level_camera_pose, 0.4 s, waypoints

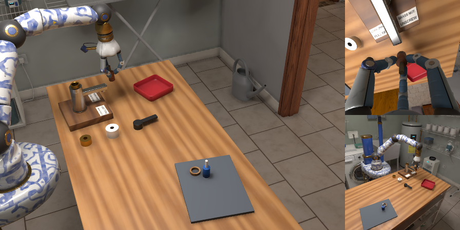R -269 847 1419, 4 100 4, 43 -5 90, 19, tips 0 -22 145, 20 5 145, -8 7 144. Base. Camera 1847, -2 60 80, 100 3 0
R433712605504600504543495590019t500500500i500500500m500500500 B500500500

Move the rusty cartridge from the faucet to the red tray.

R454720616509599511568486572003t500516492i487488492m502494499
